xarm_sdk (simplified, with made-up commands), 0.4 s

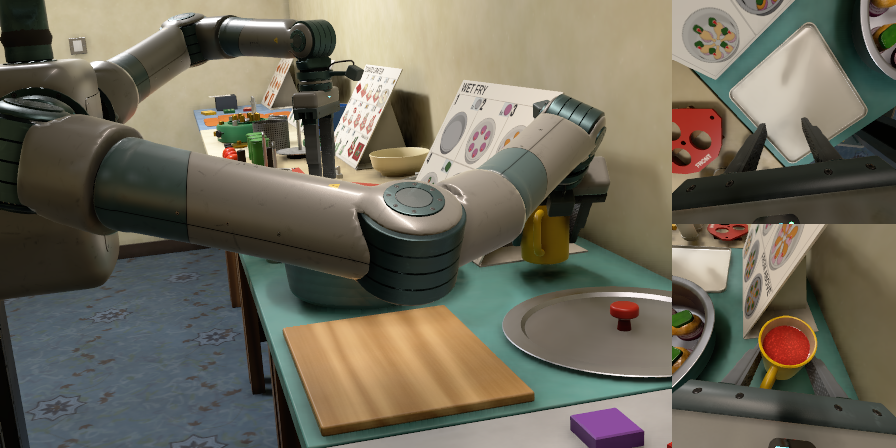R 763 -63 62, 18 68 -71, 97 -26 0, 71. L 500 347 112, 0 0 -100, -51 -86 0, 64. Base. Camera 244 -1159 391, 17 96 -24, 98 -20 -7
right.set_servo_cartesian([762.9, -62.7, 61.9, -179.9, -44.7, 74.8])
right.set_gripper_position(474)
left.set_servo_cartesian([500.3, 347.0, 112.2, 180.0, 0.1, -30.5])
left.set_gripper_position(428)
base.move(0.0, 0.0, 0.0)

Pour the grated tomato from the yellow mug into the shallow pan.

right.set_servo_cartesian([691.9, -72.1, 127.0, -179.9, -44.8, 74.9])
right.set_gripper_position(409)
left.set_servo_cartesian([500.0, 347.1, 112.4, 180.1, 0.0, -30.5])
